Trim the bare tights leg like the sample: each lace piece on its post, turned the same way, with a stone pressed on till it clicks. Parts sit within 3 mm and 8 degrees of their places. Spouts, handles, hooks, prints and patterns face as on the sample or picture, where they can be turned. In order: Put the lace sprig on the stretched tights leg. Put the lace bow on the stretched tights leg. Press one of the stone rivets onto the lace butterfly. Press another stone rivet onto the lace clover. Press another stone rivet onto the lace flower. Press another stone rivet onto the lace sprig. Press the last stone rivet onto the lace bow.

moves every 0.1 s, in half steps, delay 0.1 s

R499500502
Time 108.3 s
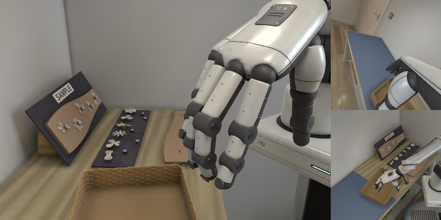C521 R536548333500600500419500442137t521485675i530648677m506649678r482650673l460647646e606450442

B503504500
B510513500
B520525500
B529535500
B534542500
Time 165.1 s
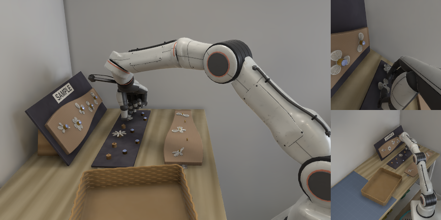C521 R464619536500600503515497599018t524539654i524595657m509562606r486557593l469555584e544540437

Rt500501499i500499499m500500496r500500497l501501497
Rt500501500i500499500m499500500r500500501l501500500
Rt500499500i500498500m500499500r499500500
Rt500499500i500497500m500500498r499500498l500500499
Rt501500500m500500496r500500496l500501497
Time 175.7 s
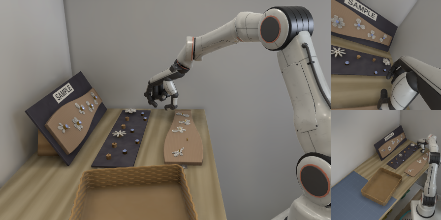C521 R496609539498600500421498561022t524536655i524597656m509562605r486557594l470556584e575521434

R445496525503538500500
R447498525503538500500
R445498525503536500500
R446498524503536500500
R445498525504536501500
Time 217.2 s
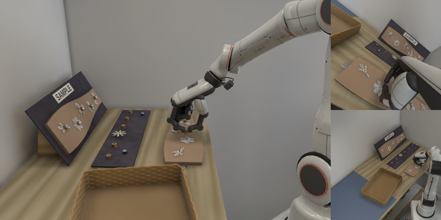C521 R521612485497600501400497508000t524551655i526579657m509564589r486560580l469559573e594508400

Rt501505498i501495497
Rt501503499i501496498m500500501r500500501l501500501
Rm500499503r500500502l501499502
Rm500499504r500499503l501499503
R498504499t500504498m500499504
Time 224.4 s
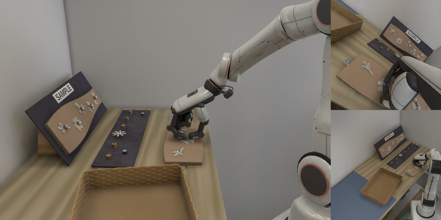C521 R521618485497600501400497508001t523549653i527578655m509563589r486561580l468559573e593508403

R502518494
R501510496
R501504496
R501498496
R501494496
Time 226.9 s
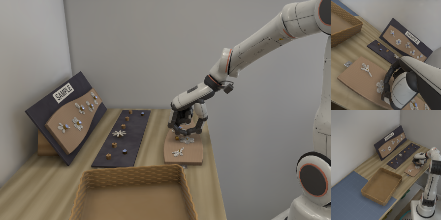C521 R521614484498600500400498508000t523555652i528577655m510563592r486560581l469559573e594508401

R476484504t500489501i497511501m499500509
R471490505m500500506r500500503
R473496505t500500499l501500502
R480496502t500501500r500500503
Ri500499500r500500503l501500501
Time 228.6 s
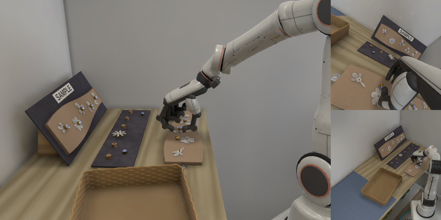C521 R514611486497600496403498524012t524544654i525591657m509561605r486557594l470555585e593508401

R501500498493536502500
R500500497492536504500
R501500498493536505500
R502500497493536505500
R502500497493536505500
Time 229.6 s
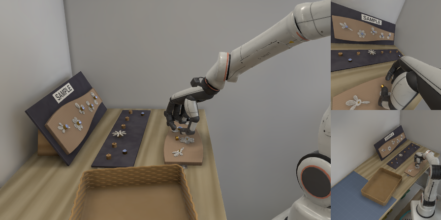C521 R514612485481597488440498580012t524544654i525591657m509561605r486557594l470555585e599508390

R501500496498534506500
R501502496496530505500
R501500498498526506500
R500502497499522504500
R501500498500516503500
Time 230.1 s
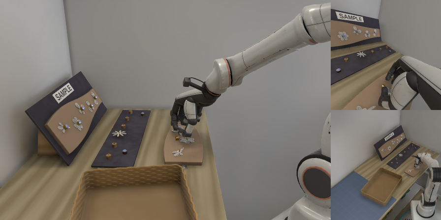C521 R514612485471595492466498594012t524544654i525591657m509561605r486557594l470555585e603508386

R500498500499510502500
hold
R498500499
hold
hold
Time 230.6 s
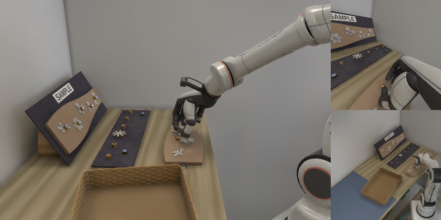C521 R513612485469595494474498596012t524544654i525591657m509561605r486557594l470555585e604508385

R500504500
R500510503
R500516503
R500520503
R499518502
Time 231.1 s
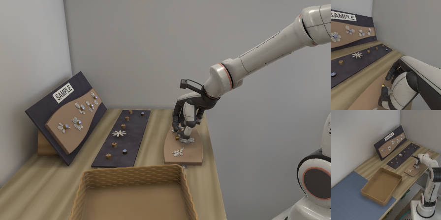C521 R513614485469595494474498596012t524544654i525591657m509561605r486557594l470555585e603508386

R499514502
hold
hold
hold
Rt500504500i500497500
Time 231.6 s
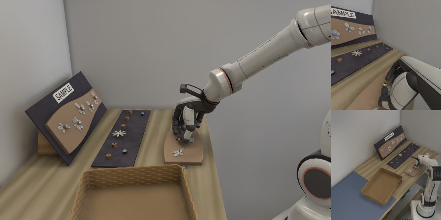C521 R513618486469595493474498596012t524544654i525591657m509561605r486557594l470555585e601508388

hold
Ri500496500
Rt500502500i500496500
Rt500502500
Rt500502500i501496500
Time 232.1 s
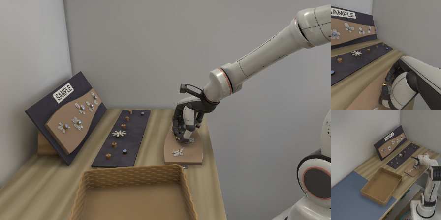C521 R513618486469595494474498596005t525548655i525587657m509561605r486557594l470555585e601508388

Rt500503500i501496500
Rt500503500
Rt500503500i500496500
Rt500503500i500496500
Rt500503500i500496500
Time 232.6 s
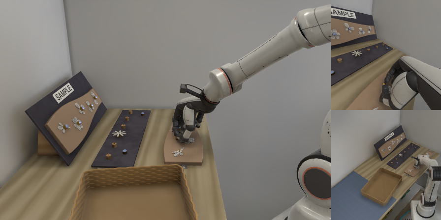C521 R513618486469595494474498596000t525552655i526582657m509561605r486557594l470555585e601508388

Rt500500499i500499499
Rt501503498i501496497m500500498r500501498l500500498
Rt501507496i502493495m500500495r500500496l501500496
Rt501509496i502492495r500500496l501501496
Ri501491496m500500495r500500496l501501496
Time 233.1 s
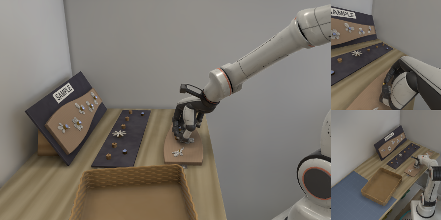C521 R513618486469595494474498596000t525551655i527581657m509562602r486557591l470555582e601508388

Rm500500496r500500496l501501496
Rm500500496r500500496
Rm500500496r500501496l500501497
R500496497m500500496r500501496l500501497
R500492497m500500496r499501496l500501497
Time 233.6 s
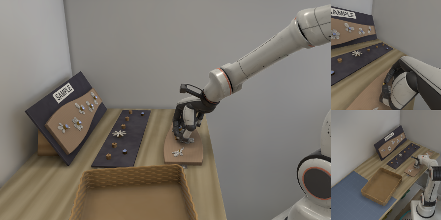C521 R513617486469595494474498596000t525551655i526580657m509562595r486558585l470557576e601508388

R498488499501500498500m500501496r499501497l500501497
R498484499502498494500
R497488498503498490500m500502498r500502498l500501498
R497494498504498485500
R494496498506498479500
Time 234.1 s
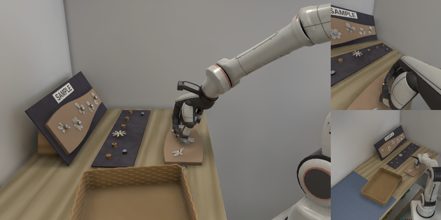C521 R513615485474597495473498596000t525551655i526580657m509563590r486559580l469559573e602508387

R494496498507498475500m500500499r499502499
R493498499508498473500
R493500499508496473500
R491498498509496472500
R492498497509498472500
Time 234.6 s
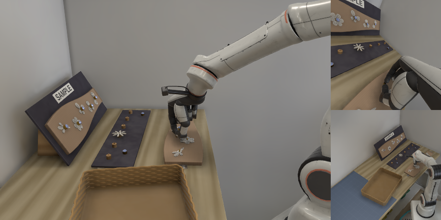C521 R513614486497600501470498595000t525551655i526580657m509564589r485561579l469559572e599507391

R492498497509498472500
R492500497511496470500
R492500497511496470500
R492502497509496472500
R492500497509496472500
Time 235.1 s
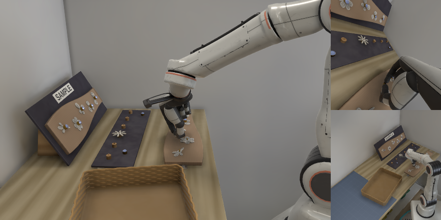C521 R512614486524596511467497594000t525551655i526580657m509564589r485561579l469559572e592508397

R492500497509498472500
R492500497509498472500
R492502497511496473500
R495502496512496471500
R495502496512498471500
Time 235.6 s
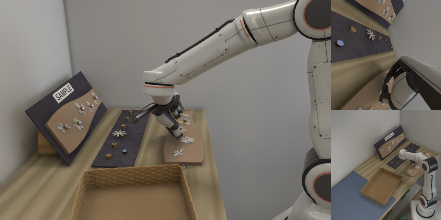C521 R511614485547586521464497593000t525551655i526580657m509564589r485561579l469559572e581509402

R492502497511498473500
R494504498511496473500
R495504496509498476500
R497504498507498478500
R498504499506498482500
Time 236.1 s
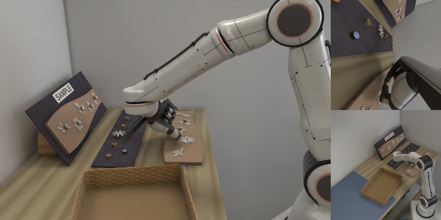C521 R511614485565570529461497592000t525551655i526580657m509564589r485561579l469559572e569513405

R500510497506498489500
R498512499505500494500
R501512498501500496500
R500510500
hold
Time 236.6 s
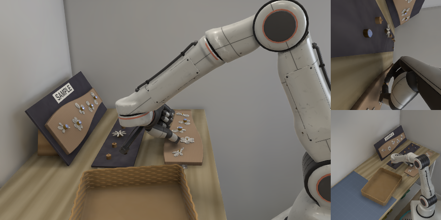C521 R511616485571563532460498592000t525551655i526580657m509564589r485561579l469559572e563515406

hold
hold
Rt500505498i501495498
Rt499500500i500499500
Rt500499500i500501500
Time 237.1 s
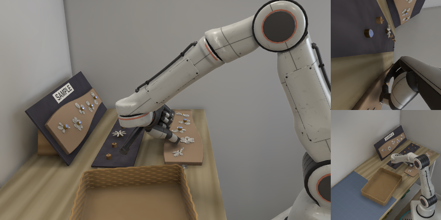C521 R511617485571563532460498592000t525551655i526580657m509564589r485561579l469559572e562516406

Rt500498500i500502500
Rt501497500i500503500
Rt500499500m500499507r500500504l500499502
Rm500497510r500499506l501497508
Ri500501499m500499512r500497510l501498506
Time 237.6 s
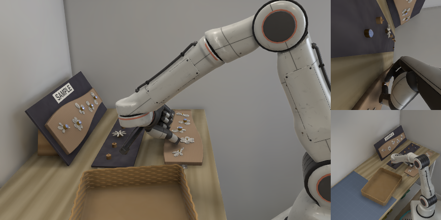C521 R511617485571563532460498592003t525549655i526583657m509563593r485561582l469558573e562516406

Rt500496500i499505499m500500504r500498506l502497505
Rt500494500i499506500m500500503l501498504
Ri499505500m500500503r500500503
Rl500500503
Rm500500503r500500503
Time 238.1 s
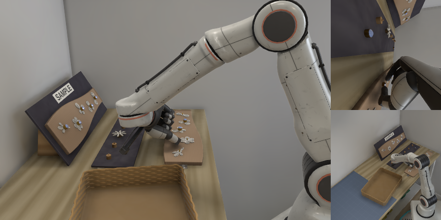C521 R511617485571563532460498592011t525544655i525590657m509561602r486558591l470554582e562516406

Rm500500503r500499502l501501502
R501496498
R501490498i500499500r500499501
R501484498
R503476500500498503500
R503476500499498504500t500502499i500498499m500501500
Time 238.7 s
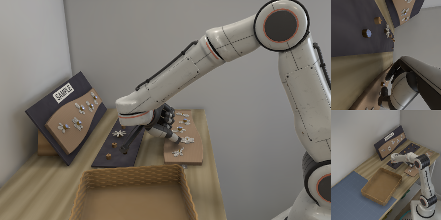C521 R511615485571563532460498592011t525543655i525590657m509561606r486557594l470555584e563515406

R503482500498496506500t500504498i501496498m500501497r500500498l500500498
R504492498495494509500t500501499i500499499m499500500r500500501l500500501
R505496497493492512500t500502499i500497499m500500499r500500499l500500499
R504496498492488517500t500504499i500496499m500500495r500500496l501501496
R504498498490486520500t500505499i501495499m500500495l501501496
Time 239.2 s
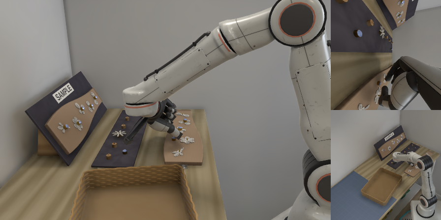C521 R511612485564569533456498590008t525546654i525587655m509562605r486557593l470555584e571512404

R507498501488484521500t500498501i500502501m500500503r500500502l500500502
R507496501487484523500i499504502m500500503r500500503l500500503
R507496501486484522500m500500503r500500503
R506496499486484522500t500499501m500500502r500500501l501500501
R506498499486484522500r500500501
